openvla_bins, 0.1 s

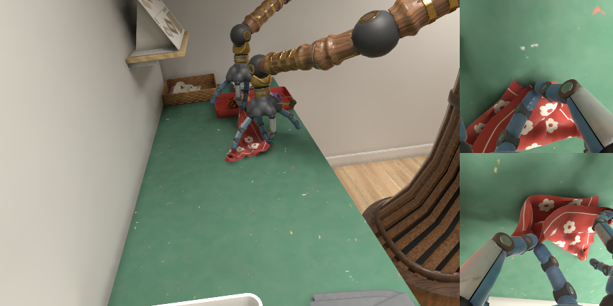R 57 -199 1296, 5 91 41, -36 40 -84, 0, tips 0 -11 179, 141 0 160, -1 8 176, -140 0 160. L 148 -54 1197, 16 89 42, 36 34 -87, 0, tips 0 10 178, 139 0 161, -1 -7 175, -140 0 160. Base. Camera 644, -10 -84 -52

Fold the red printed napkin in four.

128 128 128 128 128 128 1 128 128 128 128 128 128 128 128 128 128 128 128 128 128 128 128 128 128 0 128 128 128 128 128 128 128 128 128 128 128 128 128 128 128
